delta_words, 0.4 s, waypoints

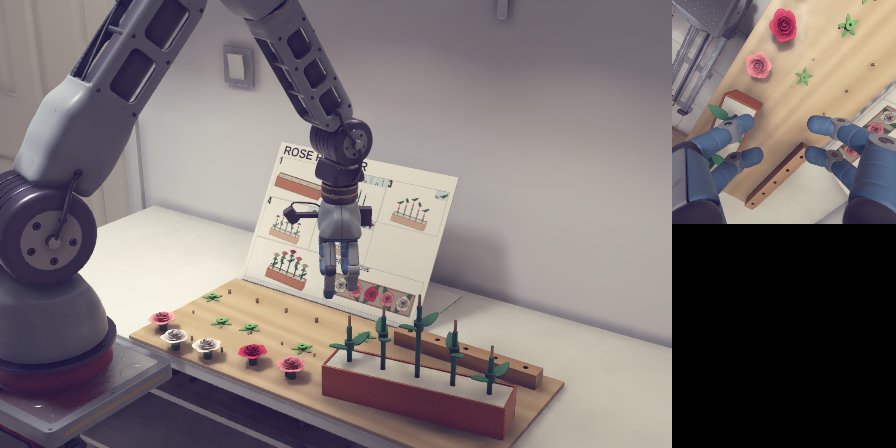R 1 644 1356, -2 100 0, -10 0 100, 54, tips 18 -39 141, 18 31 132, -18 30 131, -18 -31 131. Base. Camera 802, 0 37 93, 100 0 0

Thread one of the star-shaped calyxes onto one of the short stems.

R left 33 down 93 away 31 cw 7 tipright 1 close 21t500515489i500492499m500493499r500507499 B500500500
